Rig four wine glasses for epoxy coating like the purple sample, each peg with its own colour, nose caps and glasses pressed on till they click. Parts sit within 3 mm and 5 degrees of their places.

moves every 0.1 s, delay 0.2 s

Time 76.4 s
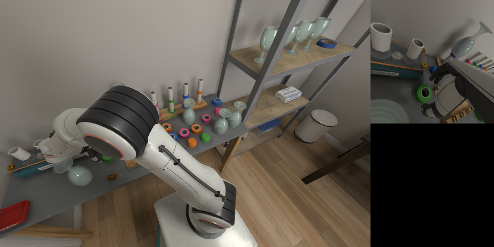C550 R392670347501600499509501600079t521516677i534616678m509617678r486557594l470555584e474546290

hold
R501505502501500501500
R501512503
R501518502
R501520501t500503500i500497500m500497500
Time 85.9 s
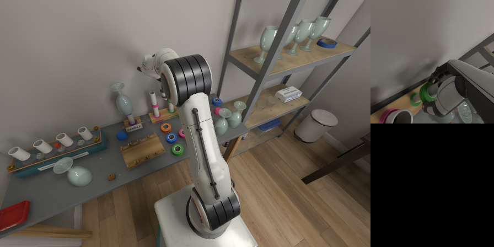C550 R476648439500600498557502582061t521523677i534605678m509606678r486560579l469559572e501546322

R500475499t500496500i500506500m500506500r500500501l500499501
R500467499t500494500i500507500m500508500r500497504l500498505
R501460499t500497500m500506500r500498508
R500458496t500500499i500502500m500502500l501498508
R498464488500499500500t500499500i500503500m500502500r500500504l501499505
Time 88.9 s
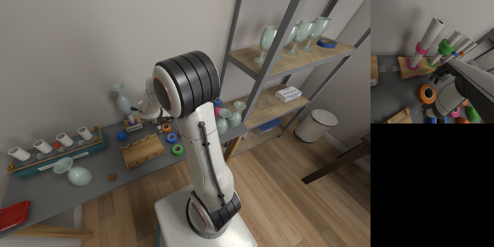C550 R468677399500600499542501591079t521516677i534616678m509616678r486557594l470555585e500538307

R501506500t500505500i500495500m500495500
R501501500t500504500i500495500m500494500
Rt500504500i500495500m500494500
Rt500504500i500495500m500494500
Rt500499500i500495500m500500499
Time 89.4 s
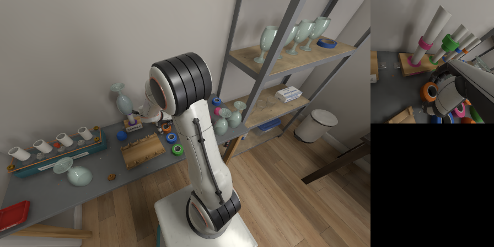C550 R468682399500600499542501591064t521523677i534608678m509608678r486557594l470555585e498541310

R500498499i500495500
R500493500t500504499i500499500m500497499
R501487500t501513498i499498499m500493499r499500497l501501497
R501480500t501519498i499495499m500491499r500500496l501501496
R501475499t501518498i499493499m500491498r500500496
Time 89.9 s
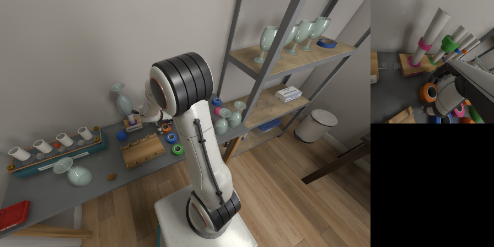C550 R468680399500600499542501591062t521522677i534604678m509606678r486557594l470555585e498540310

R501478499i499492499m500490498r500500496l501501496
R500484499r500500496
R500491500r500500496l501501497
R501497500r500501496l500501497
hold
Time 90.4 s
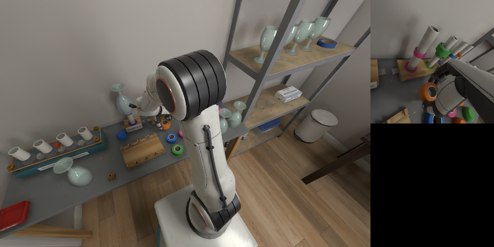C550 R468670399500600500542500591059t522525677i534605678m509605678r486557587l470557578e502537304

Rr499501496l500501497
R501498499
R501493500r499501497l500501497
R501486500
R502475501500501500500r500502498l500501498
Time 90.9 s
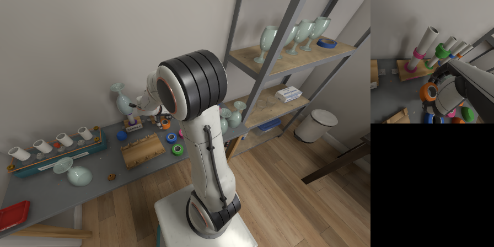C550 R468669399500600499542501591059t522525677i534604678m509605678r486558582l469558574e503537303

R504467503500502500500
R507459507
R511454512500502500500r500502499
R516453517500502500500
R520456521500502500500
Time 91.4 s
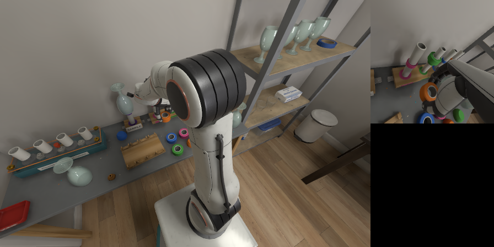C550 R470653401500600500544500590059t522525677i534604678m509605678r486560580l469560572e508534297

R524460525500503500500
R527465528500503500500
R529469531500503499500
R531473533
R532478534501502500500
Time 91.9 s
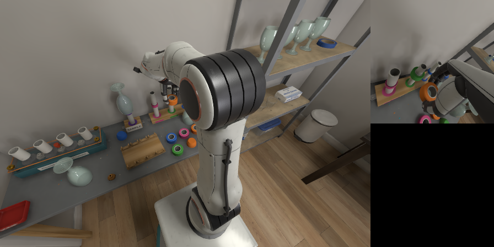C550 R482630415499600499549501587059t522525677i534604678m509605678r486561579l469560572e513532295

R534480536501503500500
R535484536501503500500
R536486537501503499500
R536489537501503499500
R535492538502503500500
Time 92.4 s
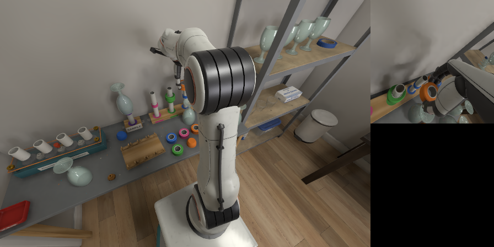C550 R501620434499600499553501585059t522525677i534604678m509605678r486561579l469560572e514535304

R535496538502502500500
R535498536501502499500t499516498m500490497
R531501532501502499500
R524504526
R517505517502501500500
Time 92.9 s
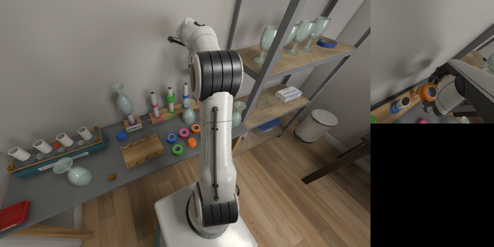C550 R520617454500600498556502583059t521524677i534604678m509605678r486561579l469560572e516543321

R510506510
R504503504t501517497i500494499
hold
R499499499
hold
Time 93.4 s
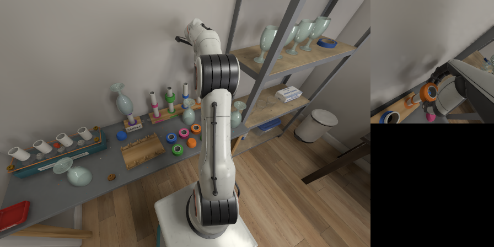C550 R527620462500600499557501582059t521524677i534604678m509605678r486561579l469560572e519548329

hold
hold
R499499498
hold
hold
Rt502517498
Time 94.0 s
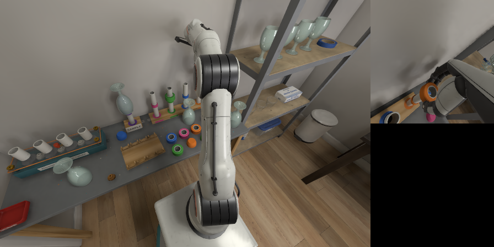C550 R526620462500600500557500582059t521524676i534604678m509605678r486561579l469560572e519548329

hold
hold
R500504501498500498500
R499510502496500496500
R499514502
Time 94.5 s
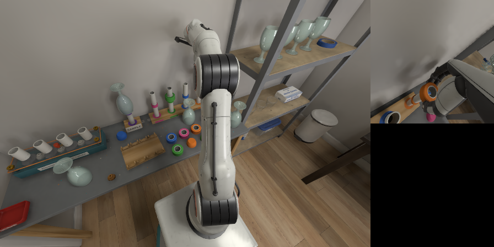C550 R526620462500600500557500582059t521524677i534604678m509605678r486561579l469560572e518548329

R500512500
R501510499
R500511498
R500517499
R500522499
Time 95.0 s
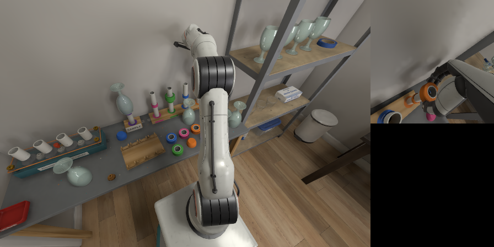C550 R526626463503600496557501582059t521524677i534604678m509605678r486561579l469560572e517551332

R500528499
R500529499
R500527498
R501522498
R501516499
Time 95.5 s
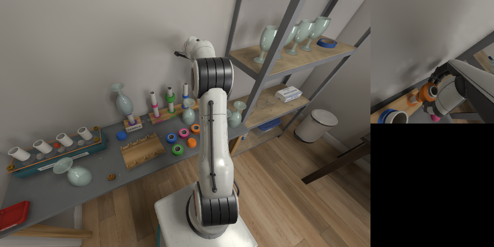C550 R526640463503600496557502582059t521524677i534604678m509605678r486561579l469560572e517553334

R500511499
R500504499500501500500
R500500499
hold
hold
